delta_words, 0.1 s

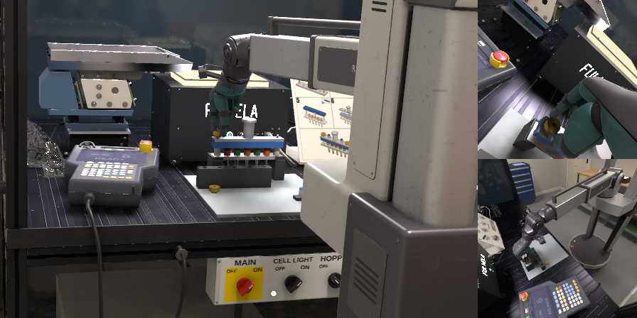R -26 377 1852, 0 100 0, -28 0 96, 2, tips 8 32 122, 21 62 123, 6 35 81, -9 30 75, -17 32 65. Base. Camera 509, 1 23 97, 100 -6 0

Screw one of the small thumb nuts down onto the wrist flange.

R right 0 close 2t511516494i497487496m500500500r500500500l500500499 B500500500
